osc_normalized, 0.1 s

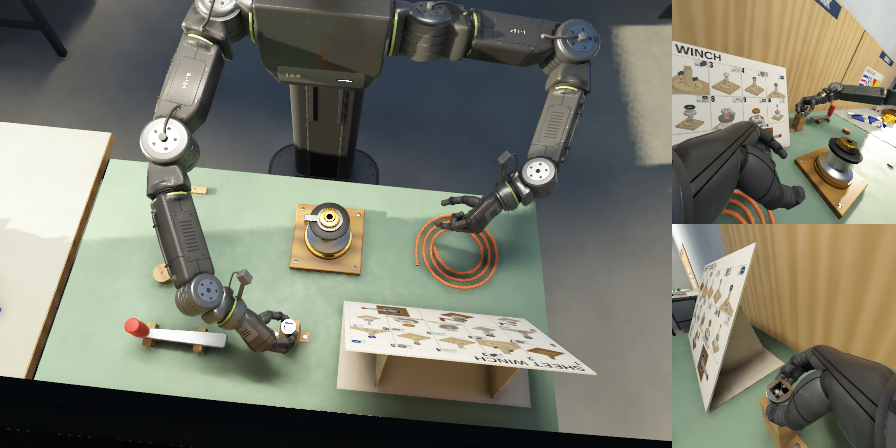R 656 -12 875, -34 58 -74, 87 50 -1, 26, tips 13 20 104, 20 58 105, 6 59 105, -8 34 53, -18 33 48. L 398 292 950, -21 -80 -57, -97 26 -1, 25, tips 13 -13 105, 13 -65 106, 6 -37 62, -8 -34 55, -18 -33 50. Camera 840 64 1819, -41 0 -91, -9 100 4

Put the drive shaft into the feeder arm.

[0.000, 0.000, 0.000, 0.000, 0.000, 0.000, 0.73, 0.000, 0.000, 0.000, 0.000, 0.000, 0.000, 0.000, 0.000, 0.000, 0.000, 0.000, 0.000, 0.000, 0.000, 0.000, 0.000, 0.000, 0.000, 0.000, 0.000, 0.000, 0.37, 0.000, 0.000, 0.000, 0.000, 0.000, 0.000, 0.000, 0.000, 0.000, 0.000, 0.000, 0.000, 0.000, 0.000, 0.000]
